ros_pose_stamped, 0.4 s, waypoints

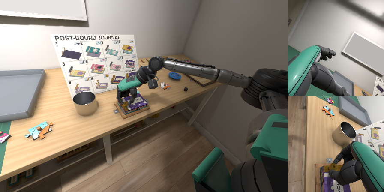R 497 -247 76, -2 0 -100, 57 82 -1, 7, tips 15 32 124, 15 63 125, 6 44 63, -10 42 56, -22 41 51. L 364 393 286, 69 -71 -14, -69 -60 -41, 96, tips 15 12 123, 21 -106 124, 4 -106 125, -13 -107 122, -28 -104 102. Base. Head -37 29. Camera 181 -54 440, 56 -52 -64, -58 -80 15
right_pose: {position: {x: 0.4973, y: -0.2471, z: 0.0759}, orientation: {x: -0.299, y: -0.954, z: 0.002, w: 0.008}}
right_gripper: {position: 0.0071}
right_thumb: {thumb_x: 0.0153, thumb_y: 0.0316, thumb_z: 0.1238}
right_index: {index_x: 0.0152, index_y: 0.0630, index_z: 0.1249}
right_middle: {middle_x: 0.0064, middle_y: 0.0444, middle_z: 0.0634}
right_ring: {ring_x: -0.0104, ring_y: 0.0419, ring_z: 0.0562}
right_little: {little_x: -0.0220, little_y: 0.0415, little_z: 0.0509}
left_pose: {position: {x: 0.3636, y: 0.3931, z: 0.2860}, orientation: {x: 0.619, y: -0.433, z: 0.644, w: 0.119}}
left_gripper: {position: 0.0960}
left_thumb: {thumb_x: 0.0150, thumb_y: 0.0120, thumb_z: 0.1231}
left_index: {index_x: 0.0211, index_y: -0.1056, index_z: 0.1242}
left_middle: {middle_x: 0.0040, middle_y: -0.1062, middle_z: 0.1253}
left_ring: {ring_x: -0.0126, ring_y: -0.1069, ring_z: 0.1215}
left_little: {little_x: -0.0281, little_y: -0.1044, little_z: 0.1022}
base: {forward: 0.0000, left: 0.0000, turn_left: 0.000}
head: {pan: -0.640, tilt: 0.508}

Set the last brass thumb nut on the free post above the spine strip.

right_pose: {position: {x: 0.4967, y: -0.2477, z: 0.0647}, orientation: {x: -0.299, y: -0.954, z: 0.002, w: 0.008}}
right_gripper: {position: 0.0000}
right_thumb: {thumb_x: 0.0161, thumb_y: 0.0426, thumb_z: 0.1207}
right_index: {index_x: 0.0173, index_y: 0.0527, index_z: 0.1216}
right_middle: {middle_x: 0.0064, middle_y: 0.0445, middle_z: 0.0634}
right_ring: {ring_x: -0.0106, ring_y: 0.0421, ring_z: 0.0561}
right_little: {little_x: -0.0214, little_y: 0.0416, little_z: 0.0515}
left_pose: {position: {x: 0.3635, y: 0.3931, z: 0.2860}, orientation: {x: 0.619, y: -0.433, z: 0.644, w: 0.119}}
base: {forward: 0.0000, left: 0.0001, turn_left: 0.000}
